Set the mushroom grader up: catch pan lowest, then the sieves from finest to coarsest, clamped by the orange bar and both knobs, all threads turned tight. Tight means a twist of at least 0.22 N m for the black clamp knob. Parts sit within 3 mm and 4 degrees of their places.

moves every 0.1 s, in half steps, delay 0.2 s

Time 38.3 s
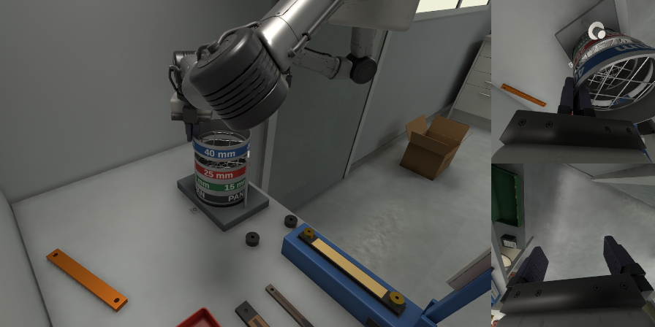C534 R537610515500600500532500595094e614579536 L474600420499600500600501502005e503534346

hold
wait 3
L500502502
L501506502
L501510502
L502514500
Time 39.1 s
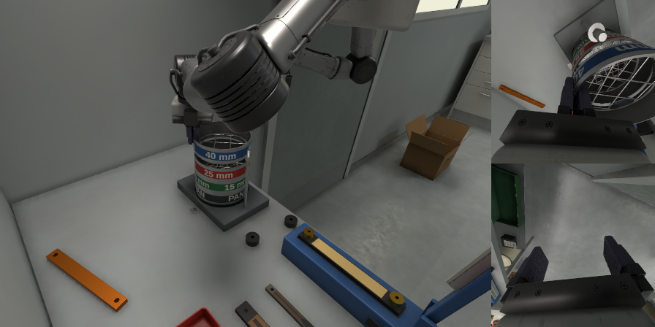C534 R536610515500600500532500595094e614579536 L474601420499600500600501502005e503535346

L500516500
L500514500
L500510500
L500506500
hold
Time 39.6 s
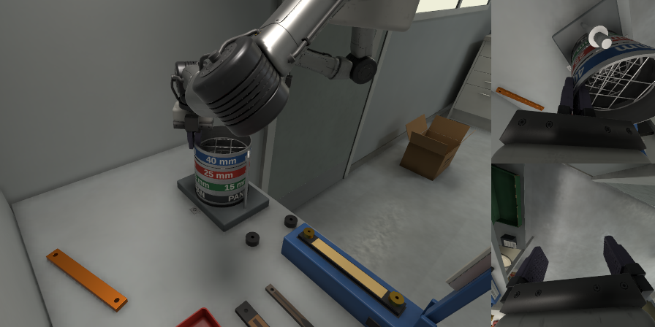C534 R537610515500600500532500595094e614579536 L474605420500600500600500502005e503536347

L498500500
hold
hold
L500500500500500500521
hold
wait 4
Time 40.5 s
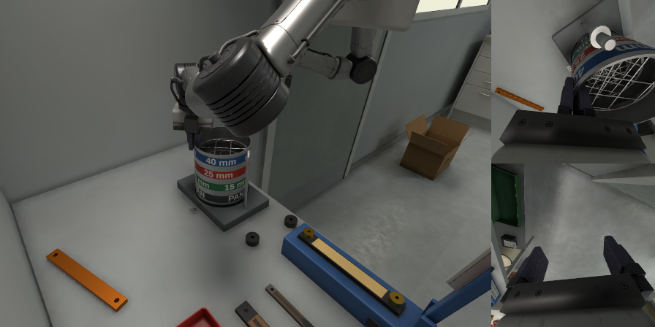C534 R536610515500600500532500595094e614579536 L474605420500600500600500502011e503536347

hold
hold
L500498500
L500480500
L498460500500498500528
L497440495
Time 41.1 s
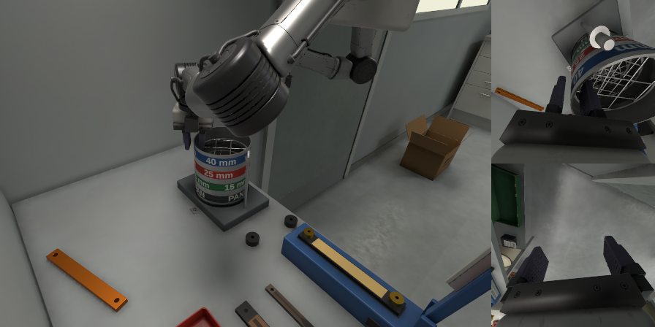C534 R537610515500600500532500595094e614579536 L474604420500600500600500502026e503536347

L492434490500496500500
L482452473500490500500
L466478454500482500500
L451504430500472500500
L442518418500466500500
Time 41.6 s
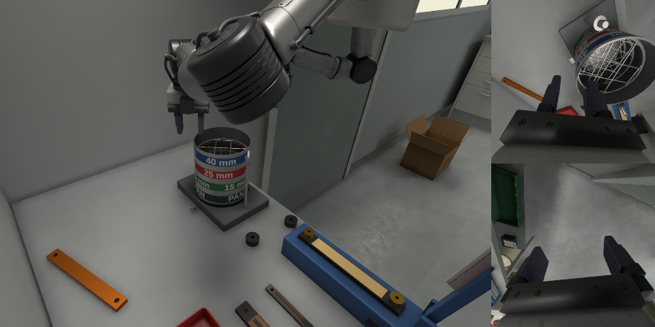C534 R536610515500600500532500595094e614579536 L471592414500600500600500509049e503528341

L440526417500466500500
L445524424500470500500
L459520442500476500500
L473512460500484500500
L486506482
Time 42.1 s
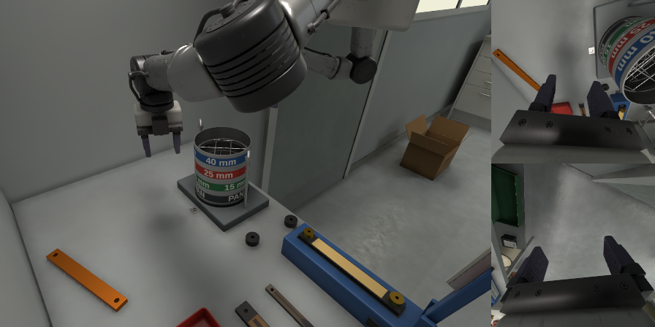C534 R536610515500600500532500595094e614579536 L457597395500600500593500536054e506522336

hold
hold
hold
R500504500 L500504500
R500514500e500516500 L500516500e498510500
R500530500e500534500 L502532500e498528500
